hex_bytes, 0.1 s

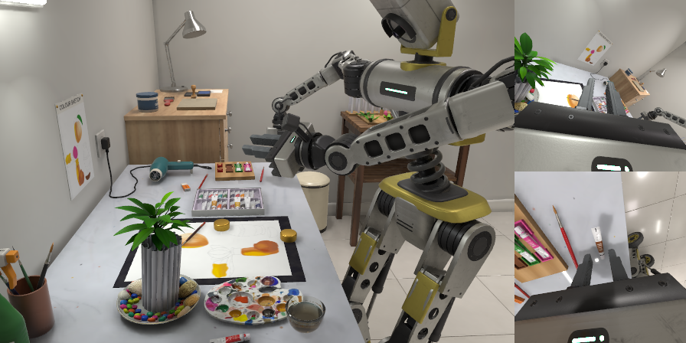R 94 497 1564, 1 99 -10, 100 0 0, 30. L -9 231 811, -79 9 60, 50 -47 73, 22. Base. Camera 572, 0 34 94, 100 0 0

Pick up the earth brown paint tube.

7F780084E80A7F77FFB96800800800800800800CD1800800800
